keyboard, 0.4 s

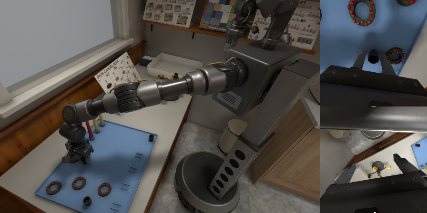R 389 304 844, 0 100 0, -61 0 -79, 110. L -314 733 438, 0 100 0, -93 0 37, 43. Base. Camera 766, 5 64 77, 100 -8 0

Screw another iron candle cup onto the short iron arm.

L> d1 x22
